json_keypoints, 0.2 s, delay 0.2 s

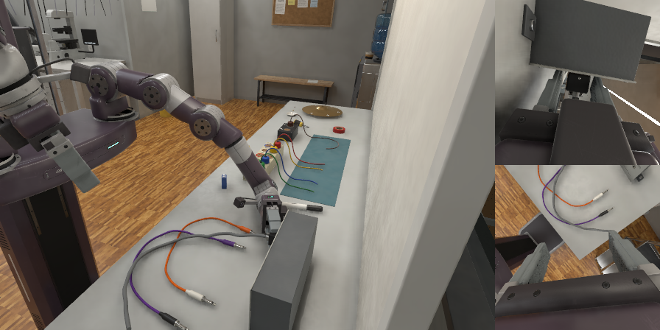R 360 -202 318, 18 30 -94, 88 -47 2, 94. L 631 67 59, 42 -91 -1, 0 -1 100, 47. Camera 775 -507 553, -32 83 -45, 93 37 2
{"right": {"points": [338.0, -238.2, 430.6, 309.4, -175.6, 317.0, 410.2, -228.7, 319.5]}, "left": {"points": [580.7, 175.4, 59.5, 631.4, 66.4, 92.1, 631.1, 66.7, 25.3]}}

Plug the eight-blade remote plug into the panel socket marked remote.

{"right": {"points": [334.4, -237.8, 431.6, 305.8, -175.1, 318.0, 406.7, -228.2, 320.6]}, "left": {"points": [569.4, 175.1, 66.5, 620.4, 64.7, 93.3, 620.2, 68.6, 26.6]}}
